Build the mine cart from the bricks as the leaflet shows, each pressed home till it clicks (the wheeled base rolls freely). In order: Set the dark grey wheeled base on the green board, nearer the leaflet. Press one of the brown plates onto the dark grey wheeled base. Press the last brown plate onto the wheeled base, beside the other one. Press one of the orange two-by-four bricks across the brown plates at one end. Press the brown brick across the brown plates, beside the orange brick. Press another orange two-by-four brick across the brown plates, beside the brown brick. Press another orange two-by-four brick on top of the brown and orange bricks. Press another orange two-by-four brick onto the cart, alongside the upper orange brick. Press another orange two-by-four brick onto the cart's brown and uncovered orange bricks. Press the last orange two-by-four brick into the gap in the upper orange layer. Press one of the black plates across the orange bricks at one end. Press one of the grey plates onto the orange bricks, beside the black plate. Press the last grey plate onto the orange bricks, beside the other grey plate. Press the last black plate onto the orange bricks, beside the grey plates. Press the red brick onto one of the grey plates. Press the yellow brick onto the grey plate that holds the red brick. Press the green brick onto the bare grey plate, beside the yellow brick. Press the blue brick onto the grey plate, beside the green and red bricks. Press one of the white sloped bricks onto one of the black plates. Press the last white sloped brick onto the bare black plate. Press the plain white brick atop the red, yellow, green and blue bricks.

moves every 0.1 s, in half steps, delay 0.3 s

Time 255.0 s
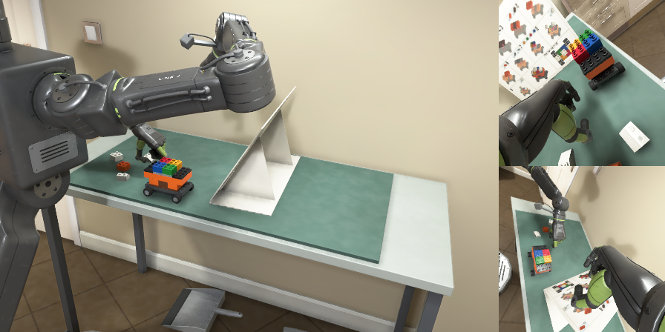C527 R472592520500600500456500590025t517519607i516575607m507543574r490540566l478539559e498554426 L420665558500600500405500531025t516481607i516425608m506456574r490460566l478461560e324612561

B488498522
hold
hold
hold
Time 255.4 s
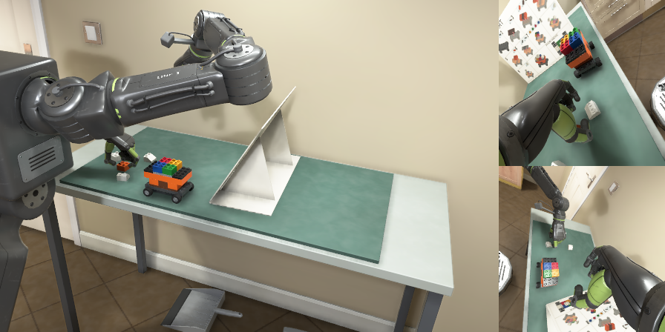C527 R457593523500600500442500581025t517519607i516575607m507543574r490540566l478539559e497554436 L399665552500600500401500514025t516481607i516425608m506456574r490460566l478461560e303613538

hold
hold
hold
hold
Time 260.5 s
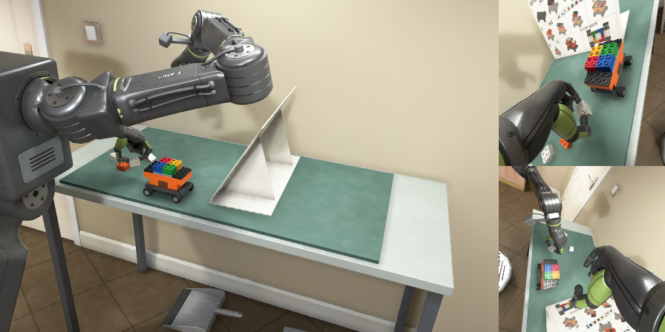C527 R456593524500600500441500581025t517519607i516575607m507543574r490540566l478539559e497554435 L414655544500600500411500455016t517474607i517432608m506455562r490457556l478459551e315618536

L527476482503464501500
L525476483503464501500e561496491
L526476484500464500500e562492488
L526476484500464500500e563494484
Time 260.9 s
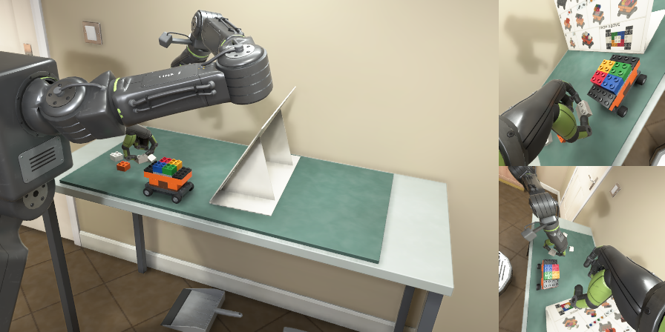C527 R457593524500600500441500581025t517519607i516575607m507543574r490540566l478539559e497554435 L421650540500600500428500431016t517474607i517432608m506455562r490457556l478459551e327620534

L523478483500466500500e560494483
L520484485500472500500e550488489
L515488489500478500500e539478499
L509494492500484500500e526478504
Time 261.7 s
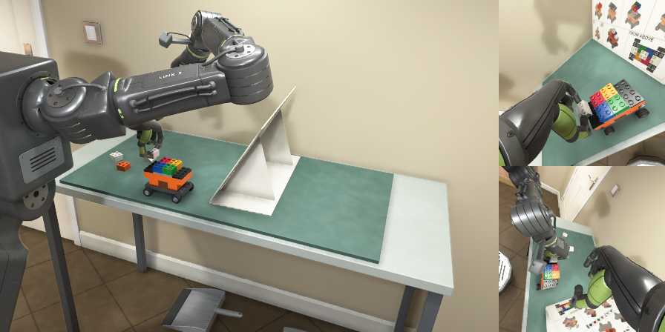C527 R457593524500600500441500581025t517519607i516575607m507543574r490540566l478539559e497554436 L431643535500600500463500407016t517474607i517432608m506455562r490457556l478459551e348616530

hold
hold
hold
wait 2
L497502499
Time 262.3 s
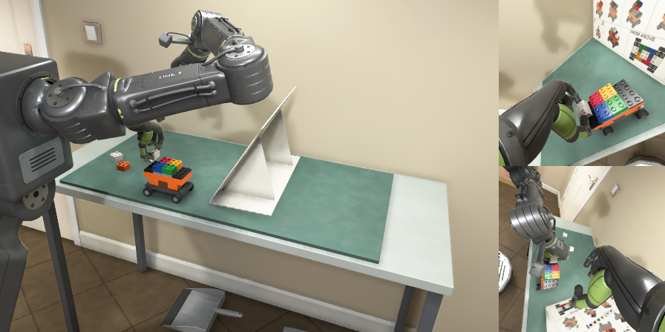C527 R456593524500600500441500581025t517519607i516575607m507543574r490540566l478539559e497554436 L431644535500600500464500407016t517474607i517432608m506455562r490457556l478459551e349615530

L496510502499502498500e494492507
L498516501e491490510
L498518501502502499500e496492506
L499518498e500494504
L501512497e502492506
L499506498e502490506
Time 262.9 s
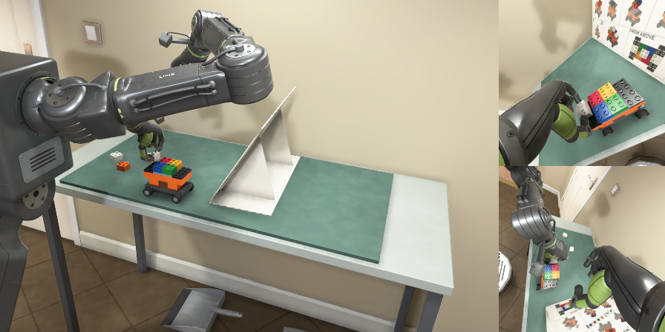C527 R456593524500600500441500581025t517519607i516575607m507543574r490540566l478539559e497553436 L431647535501600500463500407016t517474607i517432608m506455562r490457556l478459551e348614532

L499504498e502490506
L499506498e501494502
L497506499
hold
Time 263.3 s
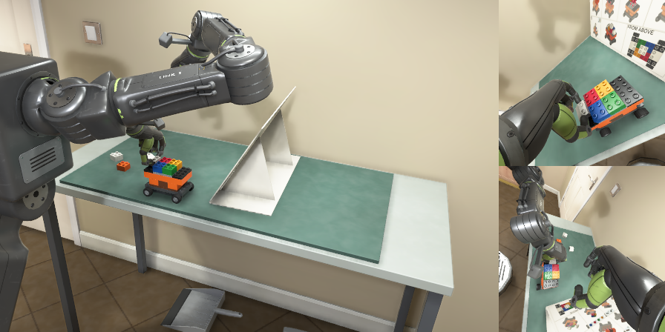C527 R457593524500600500441500581025t517519607i516575607m507543574r490540566l478539559e497554436 L431650535501600501463501407016t517474607i517432608m506455562r490457556l478459551e348612533

hold
hold
hold
L497500499
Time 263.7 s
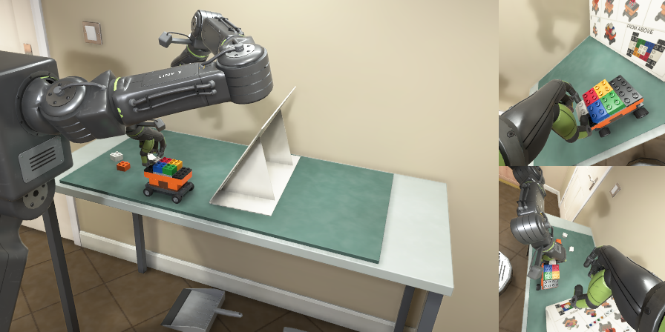C527 R456593524500600500441500581025t517519607i516575607m507543574r490540566l478539559e497553436 L432651535501600500463501407016t517474606i517432608m506455562r490457556l478459551e348611533

L497496499
L497494497
hold
L497500497
L497504497
L497504497
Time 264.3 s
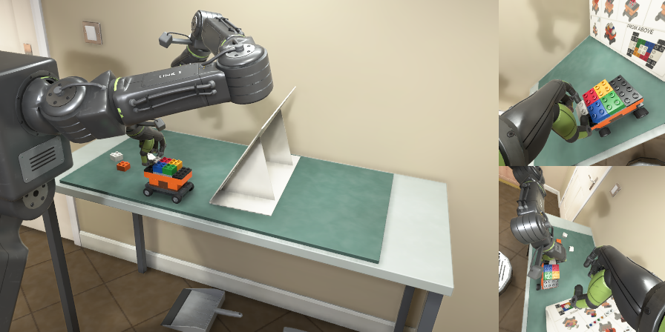C527 R457593524500600500441500581025t517519607i516575607m507543574r490540566l478539559e497553436 L432650535501600500463501407016t517474607i517432608m506455562r490457556l478459551e348611533

L497502499500498500500
hold
hold
hold
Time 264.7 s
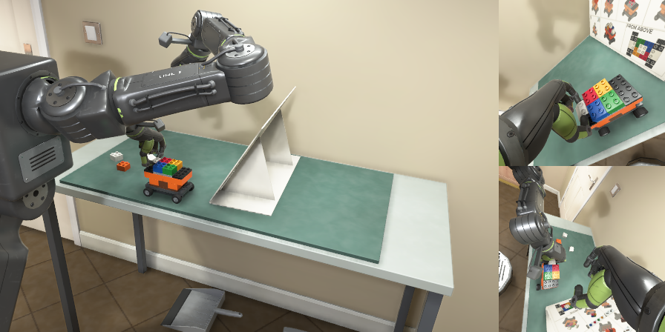C527 R456593524500600500441500581025t517519607i516575607m507543574r490540566l478539559e497553436 L431651535501600501463501407016t517474607i517432608m506455562r490457556l478459551e348612533

Lt500496499i500504499
Lt500501500i500501500
Lt500502500i500498500
Lt500505501i500496500
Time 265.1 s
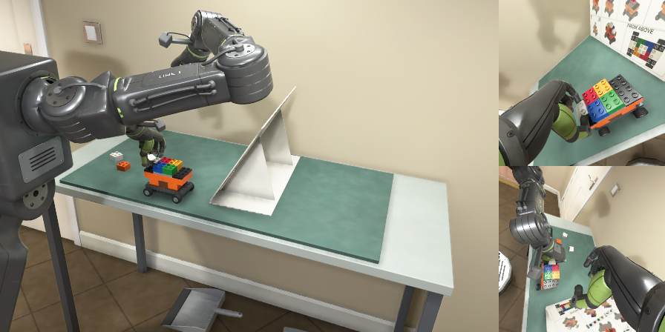C527 R456593524500600500441500581025t517519607i516575607m507543574r490540566l478539559e497553436 L432651535501600500463501407016t517475607i517432608m506455562r490457556l478459551e348612533

Lt499507502i499493500m500501503r500501502l500501501
L497498499t499505500m500501507r500504503l501503503
Lt499502499i499497500m500501509r500501505l500502505
Lm500501507r500501503
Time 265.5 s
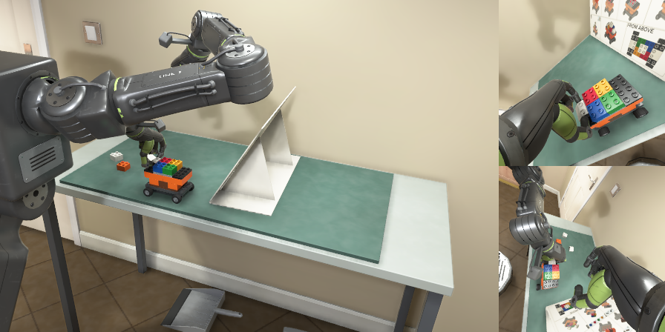C527 R456593524500600500441500581025t517519607i516575607m507543574r490540566l478539559e497553436 L431651535501600500463501407021t517478607i517429608m506455562r490457556l478459551e348612533

Lm500500505r500499505l500500503
Lt500499500r500501505l500499503
L497492499r500501505
L497484499m500500501r500500502l501500502
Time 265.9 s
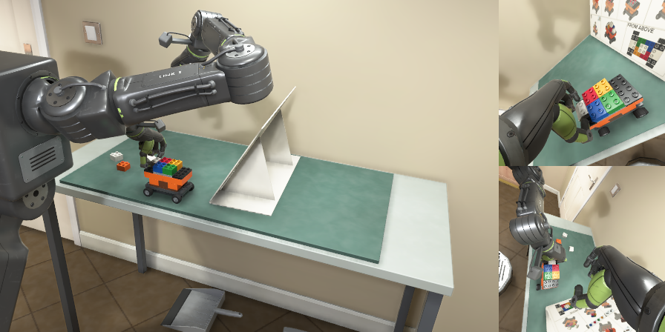C527 R456593524500600500441500581025t517519607i516575607m507543574r490540566l478539559e497553436 L431651535501600500464501407025t516481607i516425608m506457572r490459561l478461556e348612533

L497480499r500500501
L499480498e504482509
L499484498l500500501e505480511
L497492499
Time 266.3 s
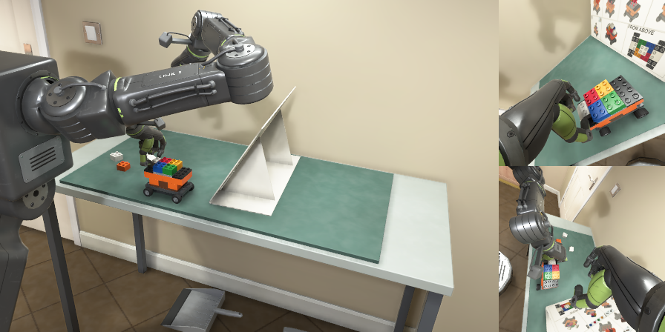C527 R456593524500600500441500581025t517519607i516575607m507543574r490540566l478539559e497553436 L431649535501600500464501407025t516481607i516425608m506457574r490460566l479461559e348611533

hold
hold
hold
Lt501496500i501505500
hold
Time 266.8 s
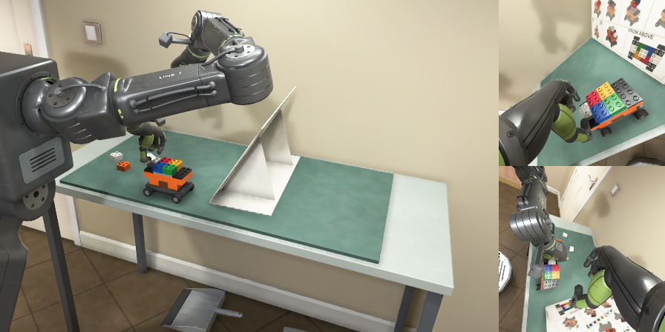C527 R456593524500600500441500581025t517519607i516575607m507543574r490540566l478539559e497554436 L431647535501600500464501407024t516480607i516425608m506457574r490460566l479461559e348608535

Li501505500
Li500505500
Lt500498500i500505500
Lt500498500i500505500
Lt500497500i501505500
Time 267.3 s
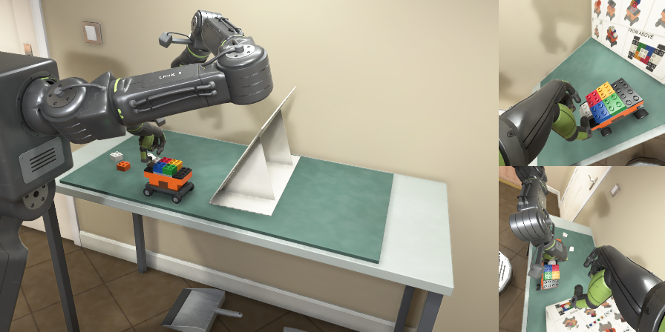C527 R456593524500600500441500581025t517519607i516575607m507543574r490540566l478539559e497554436 L431647535501600500464501407018t517477607i517430608m506457574r490460566l479461559e348608535

Lt500496500i500505500
L497500499i501505500
L497504499t501496500i501505500
L497510499t501496500i501505500
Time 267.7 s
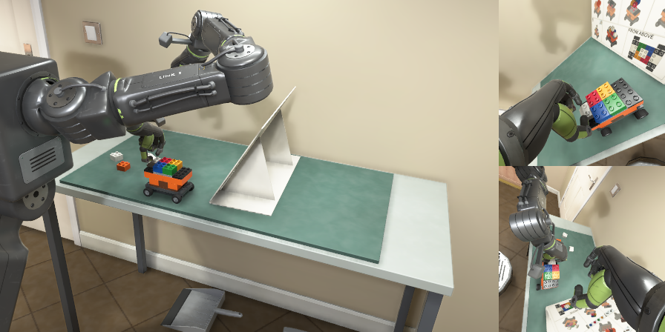C527 R456593524500600500441500581025t517519607i516575607m507543574r490540566l478539559e497554436 L431647535501600500464501407011t517473607i518437608m506457574r490460566l479461559e348608535

L497514497498500501500t500496500i500505500
L495520498t500496500i500504501
L494526496t500497500i500504501
L492528497499500503500t500497500i500503501
